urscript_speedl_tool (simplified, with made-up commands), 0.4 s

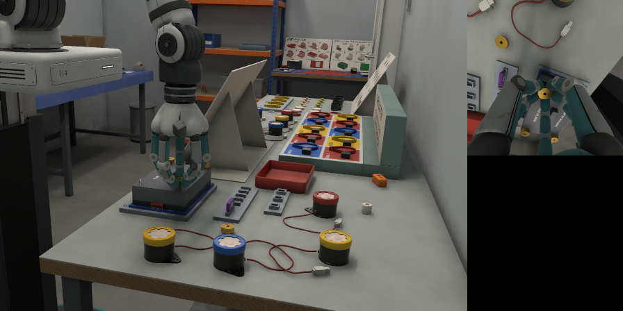R -93 290 840, 0 100 -1, -67 0 75, 20, tips 0 -18 146, 16 -6 146, 10 15 146, -11 15 145, -18 -6 145. Base. Camera 1168, 1 28 96, 100 -4 0

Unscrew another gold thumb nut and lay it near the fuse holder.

speedl(in_tool([-0.027, -0.036, -0.060, 0.00, 0.00, 0.30]), a=5)
rq_move(247)
set_thumb([0.000, 0.000, 0.000])
set_index([0.000, 0.000, 0.000])
set_middle([0.000, 0.000, 0.000])
set_ring([0.000, 0.000, 0.000])
set_little([0.000, 0.000, 0.000])
set_base([0.000, 0.000, 0.000])
